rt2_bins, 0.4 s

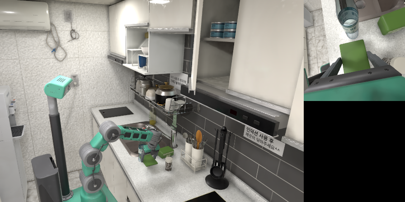R 511 116 100, 7 38 -92, 98 -18 0, 94. Camera -285 -1017 987, 56 77 -30, 82 -58 2

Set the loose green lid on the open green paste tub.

0 127 128 147 128 128 128 46
